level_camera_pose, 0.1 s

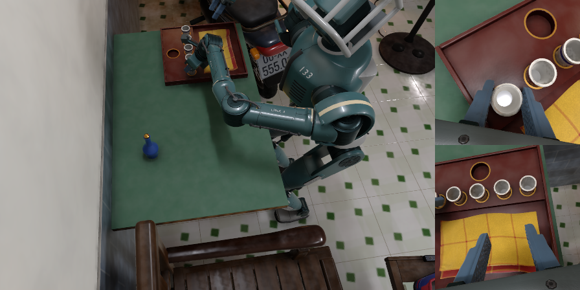R -5 911 1175, -50 85 -13, -24 0 97, 46. L -98 1016 975, -42 85 30, 60 1 80, 36. Base. Camera 1067, 1 86 51, 100 -1 0
R499728544450585487476500597046 L476754494458585530560501580036 B500500500

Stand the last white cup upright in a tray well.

L475755494458585530560501580000
